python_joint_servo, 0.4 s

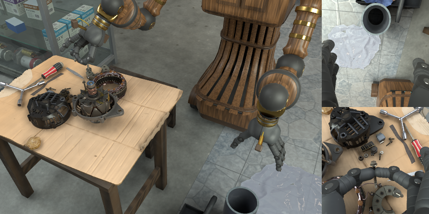R joints 17 27 116 6 -95 117, 607 -424 615, 59 -34 -73, -42 -90 8, 0, tips 0 -10 129, 23 79 145, 0 6 131, -23 79 145. L joints 26 0 88 0 -114 90, 579 237 456, 0 0 -100, 0 -100 0, 126, tips 0 76 145, 23 -74 147, 0 -74 147, -23 -74 147. Torso joints 376. Camera 1271 288 1242, -64 -37 -68, -48 88 -2
right.servo_j([0.295, 0.473, 2.016, 0.098, -1.656, 2.035])
right.gripper.move(0.000)
right.move_thumb(0.000, -0.010, 0.129)
right.move_index(0.023, 0.079, 0.145)
right.move_middle(0.000, 0.006, 0.131)
right.move_ring(-0.023, 0.079, 0.145)
left.servo_j([0.450, 0.001, 1.539, 0.000, -1.991, 1.571])
left.gripper.move(0.126)
left.move_thumb(0.000, 0.076, 0.145)
left.move_index(0.023, -0.074, 0.147)
left.move_middle(0.000, -0.074, 0.147)
left.move_ring(-0.023, -0.074, 0.147)
torso.move(0.376)

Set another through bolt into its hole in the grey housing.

right.servo_j([0.119, 0.263, 2.242, -0.023, -1.310, 1.768])
right.move_thumb(0.000, -0.003, 0.125)
right.move_index(0.023, 0.078, 0.145)
right.move_middle(0.000, -0.004, 0.125)
left.servo_j([0.450, 0.001, 1.539, 0.001, -1.990, 1.571])
